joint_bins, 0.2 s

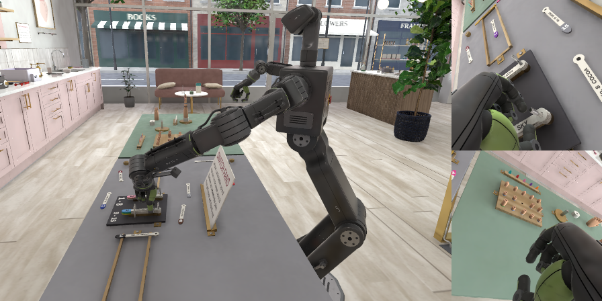R joints 88 88 -79 119 81 -63 22, 431 -367 268, 1 0 -100, 98 20 1, 8, tips 18 30 107, 18 63 108, 6 43 74, -10 41 66, -21 39 60. L joints 56 73 -84 63 136 -56 -93, 426 495 28, 0 0 -100, -53 85 0, 9, tips 17 -30 106, 18 -64 108, 6 -44 74, -10 -40 66, -22 -39 60. Torso joints 460. Base. Camera -158 1262 561, 36 -88 -32, -92 -39 2

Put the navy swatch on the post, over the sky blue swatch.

128 128 128 128 128 128 128 21 128 128 128 128 128 128 128 128 128 128 128 128 128 128 128 134 134 130 137 122 124 137 24 128 128 128 128 128 128 128 128 128 128 128 128 128 128 128 128 128 128 128
